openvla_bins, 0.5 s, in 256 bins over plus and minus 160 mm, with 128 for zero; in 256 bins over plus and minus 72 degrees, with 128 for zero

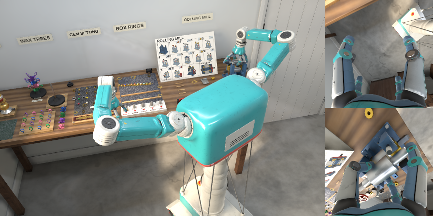R 497 -311 1971, -6 76 65, 19 65 -74, 33, tips 0 -22 122, 77 0 121, 0 24 123, -85 0 116. L -253 42 1505, 4 74 67, 82 -41 40, 126, tips 0 73 123, 73 0 123, 0 -73 123, -73 0 123. Base. Camera 1252, -5 -74 -67

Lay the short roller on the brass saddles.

130 135 135 129 132 124 36 128 128 128 128 128 128 128 128 128 128 128 128 128 128 128 128 128 128 255 128 128 128 128 128 128 128 128 128 128 128 128 128 128 128
